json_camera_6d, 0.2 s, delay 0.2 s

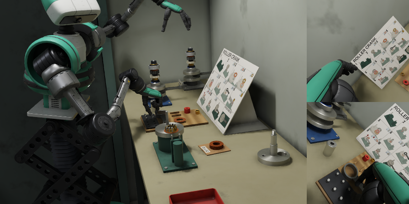R 0 44 1763, 11 93 34, 86 -26 44, 6, tips 15 32 124, 15 62 126, 6 43 74, -10 40 66, -21 39 60. L 105 -344 1847, 9 95 31, -99 5 13, 96, tips 15 12 123, 21 -106 124, 4 -106 125, -13 -107 122, -28 -104 102. Base. Camera 660, -8 -94 -32
{"right": {"position": [0.000, 0.044, 1.763], "rotation": [-0.501, -0.244, 0.830, 0.859, -0.259, 0.442], "gripper": 0.006, "thumb": [0.015, 0.032, 0.124], "index": [0.015, 0.062, 0.126], "middle": [0.006, 0.043, 0.074], "ring": [-0.010, 0.040, 0.066], "little": [-0.021, 0.039, 0.060]}, "left": {"position": [0.105, -0.344, 1.847], "rotation": [-0.108, 0.320, -0.941, -0.990, 0.047, 0.130], "gripper": 0.096, "thumb": [0.015, 0.012, 0.123], "index": [0.021, -0.106, 0.124], "middle": [0.004, -0.106, 0.125], "ring": [-0.013, -0.107, 0.122], "little": [-0.028, -0.104, 0.102]}, "base": [0.000, 0.000, 0.000]}

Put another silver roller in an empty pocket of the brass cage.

{"right": {"position": [-0.001, 0.051, 1.772], "rotation": [-0.501, -0.244, 0.830, 0.859, -0.259, 0.442], "gripper": 0.005, "thumb": [0.015, 0.032, 0.124], "index": [0.015, 0.061, 0.126], "middle": [0.006, 0.043, 0.074], "ring": [-0.010, 0.040, 0.066], "little": [-0.022, 0.039, 0.060]}, "left": {"position": [0.105, -0.344, 1.847], "rotation": [-0.108, 0.320, -0.941, -0.990, 0.047, 0.130], "gripper": 0.096, "thumb": [0.015, 0.012, 0.123], "index": [0.021, -0.106, 0.124], "middle": [0.004, -0.106, 0.125], "ring": [-0.013, -0.107, 0.122], "little": [-0.028, -0.104, 0.102]}, "base": [0.000, 0.000, 0.000]}
